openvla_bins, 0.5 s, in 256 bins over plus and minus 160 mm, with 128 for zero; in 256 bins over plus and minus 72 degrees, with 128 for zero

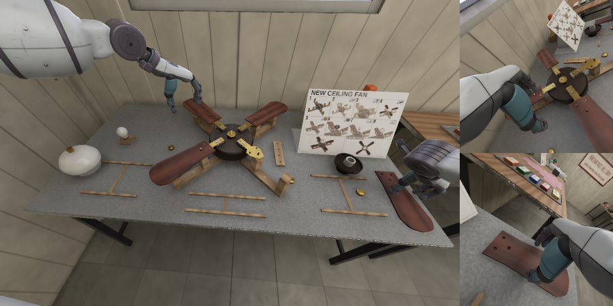R 694 153 645, 1 66 75, 100 6 -7, 73, tips 22 15 153, 30 104 155, 6 113 154. L -169 -189 629, 0 67 75, -76 49 -43, 78, tips 21 -9 153, 30 -107 155, 6 -108 154. Base. Camera 620, 0 -67 -75

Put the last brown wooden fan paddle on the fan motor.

128 116 114 128 128 128 163 127 121 128 128 132 128 128 123 128 128 128 128 128 128 128 168 128 128 128 128 128 128 128 128 128 128 128 128
